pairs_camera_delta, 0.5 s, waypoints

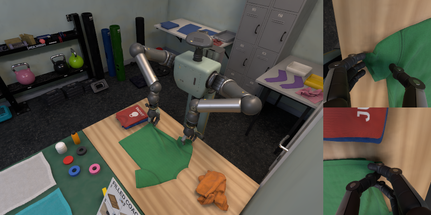R -61 113 1361, -3 75 66, 75 -43 51, 0, tips 0 0 141, 23 -11 139, 0 13 149, -23 -10 140. L 178 224 1245, -4 74 67, -74 43 -51, 56, tips 0 38 145, 23 -35 147, 0 -36 147, -23 -35 147. Base. Camera 1824, 3 -75 -66

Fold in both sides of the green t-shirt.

R: thumb thumb_x=+0 thumb_y=+19 thumb_z=-13 index index_x=+0 index_y=+0 index_z=+0 middle middle_x=+0 middle_y=-25 middle_z=-11 ring ring_x=+0 ring_y=-2 ring_z=-1 | L: position x=+7 y=+2 z=+5 rotation rx=+0.1 ry=+0.4 rz=+0.4 grip=+1 thumb thumb_x=+0 thumb_y=+1 thumb_z=-1 index index_x=+0 index_y=+1 index_z=+0 middle middle_x=+0 middle_y=-1 middle_z=-1 ring ring_x=+0 ring_y=+1 ring_z=+0 | base forward=+0 left=+0 turn_left=+0.0
